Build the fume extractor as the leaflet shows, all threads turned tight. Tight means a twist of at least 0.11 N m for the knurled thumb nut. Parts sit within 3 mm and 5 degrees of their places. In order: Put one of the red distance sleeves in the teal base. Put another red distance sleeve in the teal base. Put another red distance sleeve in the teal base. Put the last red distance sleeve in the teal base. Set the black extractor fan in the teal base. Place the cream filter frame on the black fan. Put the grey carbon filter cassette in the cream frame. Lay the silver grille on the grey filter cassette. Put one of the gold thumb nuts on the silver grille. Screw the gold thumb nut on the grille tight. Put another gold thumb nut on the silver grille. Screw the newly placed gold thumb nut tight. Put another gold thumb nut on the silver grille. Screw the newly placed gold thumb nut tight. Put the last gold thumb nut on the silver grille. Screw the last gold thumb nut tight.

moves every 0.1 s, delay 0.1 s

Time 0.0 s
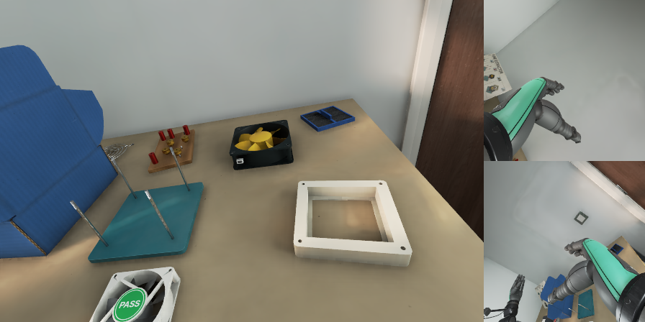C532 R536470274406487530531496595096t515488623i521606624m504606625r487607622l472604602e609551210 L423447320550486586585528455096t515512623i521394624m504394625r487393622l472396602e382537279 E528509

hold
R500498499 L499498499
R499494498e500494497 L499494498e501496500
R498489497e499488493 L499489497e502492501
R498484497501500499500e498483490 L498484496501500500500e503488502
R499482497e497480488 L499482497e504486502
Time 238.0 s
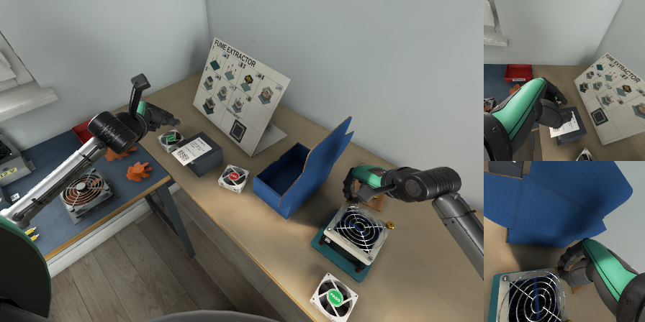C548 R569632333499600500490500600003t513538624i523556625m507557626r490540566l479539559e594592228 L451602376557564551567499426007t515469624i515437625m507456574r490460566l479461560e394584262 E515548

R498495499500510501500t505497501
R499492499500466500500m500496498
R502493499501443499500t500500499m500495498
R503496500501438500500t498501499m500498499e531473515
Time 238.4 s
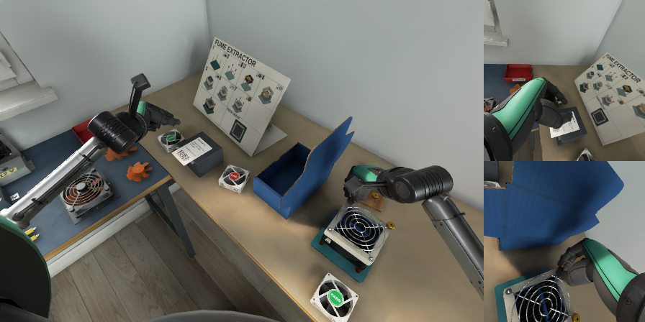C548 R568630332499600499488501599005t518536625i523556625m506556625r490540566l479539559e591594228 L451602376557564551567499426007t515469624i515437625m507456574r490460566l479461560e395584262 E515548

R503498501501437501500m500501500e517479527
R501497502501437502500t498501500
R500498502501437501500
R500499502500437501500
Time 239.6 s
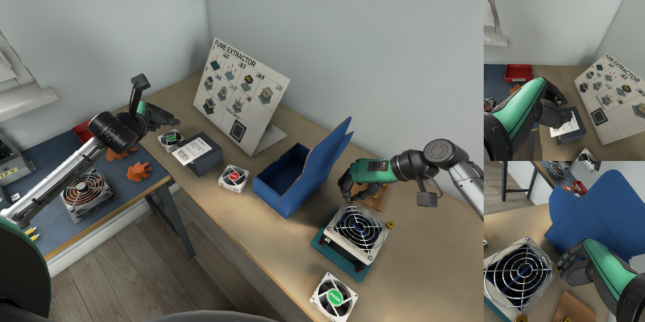C548 R569632334500600500416500555003t513539624i524556625m506557625r490540566l479539559e598584243 L451601376557564551567499426007t515469624i515437625m507456574r490460566l479461560e394584262 E515548

R498504498500561501500t504497501m500499500e491519464
R497504498500561500500e476525476
R497504499500562500500t505497501i500502500
R497503499500561501500
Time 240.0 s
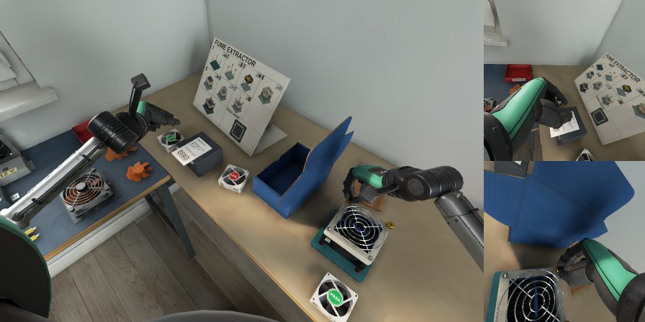C548 R569632333500600500486500599003t513539624i524556626m506557625r490540566l479539559e595591229 L451601376557564551567499426007t515469624i515437625m507456574r490460566l479461560e394584262 E515548

R497503499500542501500t505497501
R497503499500519500500t505497502
Rm501498499
Rt503498501
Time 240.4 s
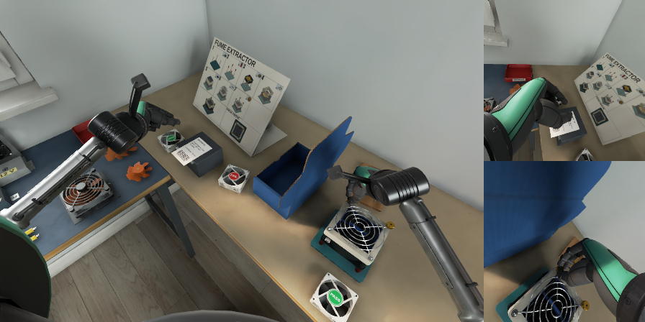C548 R569632333499600500534501594006t516537625i524557625m506558626r490540566l479539559e583598229 L451602376557564551567499426007t515469624i515437625m507456574r490460566l479461560e395584262 E515548

R498502500m500497499
R497499500
R497495500500498500500t501499500m500496499
R498493500500478500500
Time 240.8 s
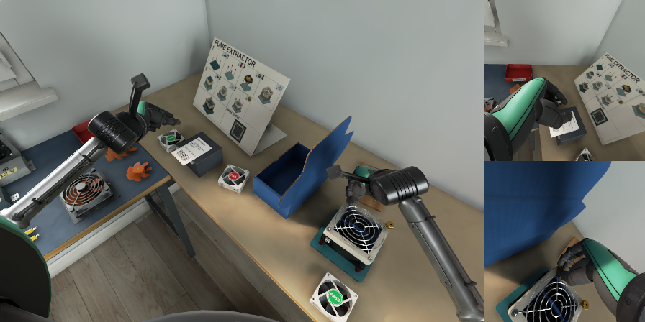C548 R569632333499600499533501594007t518536625i524557625m506559626r490540566l479539559e583598229 L451601376557564551567499426007t515469624i515437625m507456574r490460566l479461560e394584262 E515548

R498492500501454501500t498501499i500499500m500495498
R500494499501442501500m499494497
R502497499501440501500t498501500m499500500
R503498500501440501500m500502501e521477521
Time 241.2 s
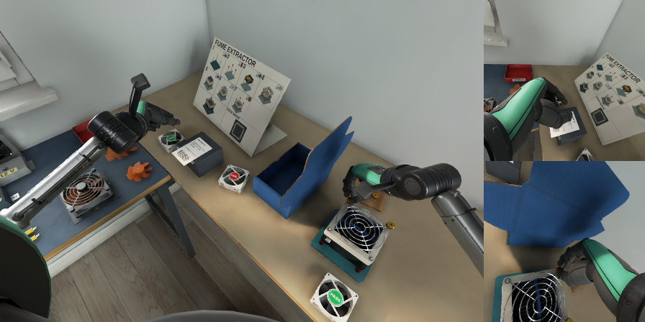C548 R568630333500600499472501596004t516536624i524556625m506554624r490540566l479539559e594591229 L451601376557564551567499426007t515469624i515437625m507456574r490460566l479461560e394584262 E515548

R502498502501440502500t499501500
R500498502501439502500
R500498502500438501500
R500502501500437501500
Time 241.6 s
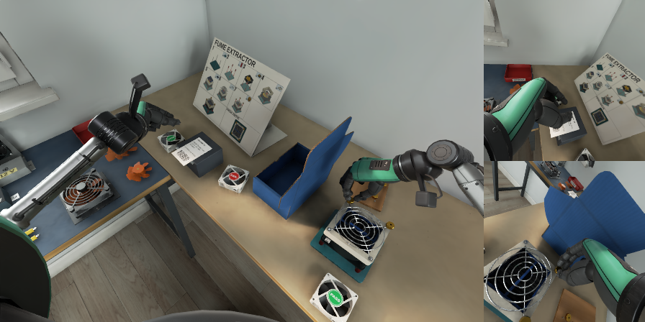C548 R569630333500600500409500541004t515537625i524556625m506556625r490540566l479539559e599583241 L451602376557564551567499426007t515469624i515437625m507456574r490460566l479461560e394584262 E515548

R500506501500439501500
R499508500500472501500
R500506500500520500500
R501505498499552499500m500501500
